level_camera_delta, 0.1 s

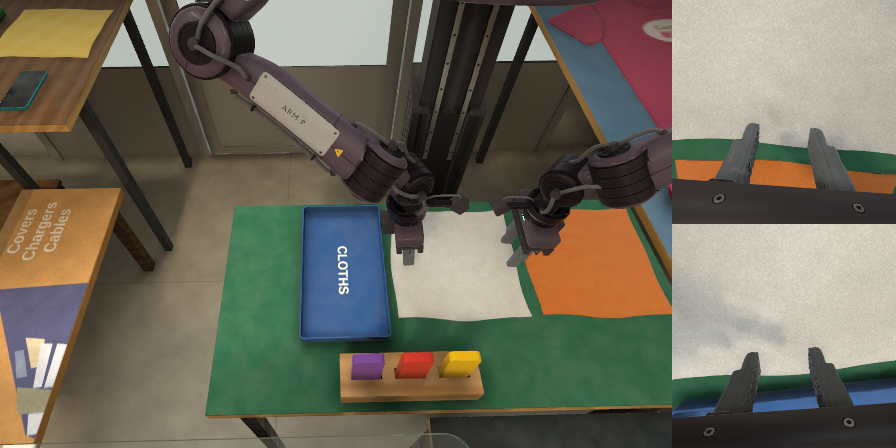R 138 714 439, 14 99 0, -1 0 -100, 42. L 341 715 436, -9 100 0, 2 0 100, 43. Base. Camera 1539, 0 82 57, 100 0 0

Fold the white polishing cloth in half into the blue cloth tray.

R501516501500500500500 L502515504501499500500 B500500500
